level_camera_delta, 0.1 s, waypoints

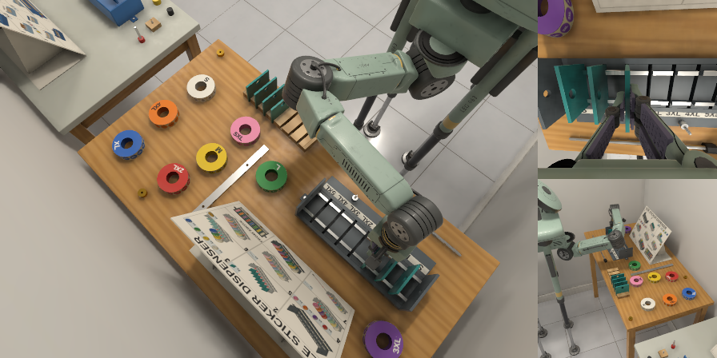R 243 823 108, 1 100 -8, -71 6 70, 5. Base. Camera 904, -3 94 34, 100 3 0

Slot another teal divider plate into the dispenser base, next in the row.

R501502500504500502495 B500500500
